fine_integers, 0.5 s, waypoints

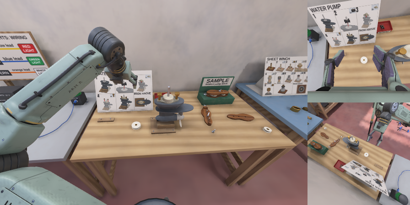R 726 154 1110, 64 7 -77, 1 -100 -8, 80. Base. Head 2 37. Camera 243 3 1362, 80 2 -60, 3 -100 0
72636,15352,111015,-28808,332,-10351,7980,0,0,0,302,6491

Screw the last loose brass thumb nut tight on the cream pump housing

71595,20576,110049,-27527,-1388,-14027,7981,5,-17,0,304,6491
